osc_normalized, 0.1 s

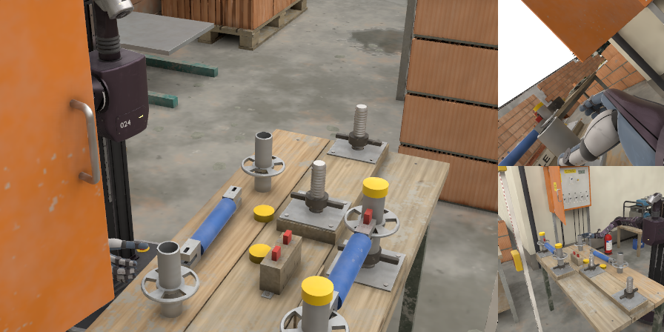R 566 -431 859, 88 48 2, 47 -88 9, 69, tips 13 0 105, 18 81 106, 3 82 105, -10 83 102, -24 83 88. Base. Camera 1476 -1265 1744, -52 70 -48, 80 60 1

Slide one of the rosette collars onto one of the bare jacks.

[0.036, 0.017, -0.003, 0.000, 0.000, 0.000, -0.83, 0.000, 0.000, 0.000, 0.000, 0.000, 0.000, 0.000, 0.000, 0.000, 0.000, 0.000, 0.000, 0.000, 0.000, 0.000, 0.000, 0.000, 0.000]
